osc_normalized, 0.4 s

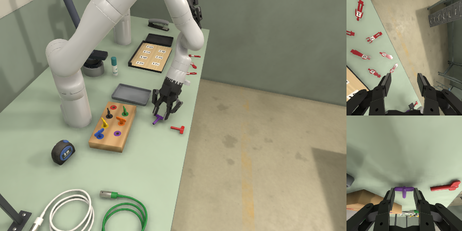R 377 -256 34, -24 -49 -84, 90 -44 0, 41. L 459 180 210, 49 -19 -85, 74 -42 53, 56. Camera 442 -947 717, -2 71 -71, 99 11 9

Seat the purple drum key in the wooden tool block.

[-0.071, -0.084, 0.260, 0.251, 0.111, 0.209, 0.23, 0.000, 0.000, 0.000, 0.000, 0.000, 0.000, -0.31]
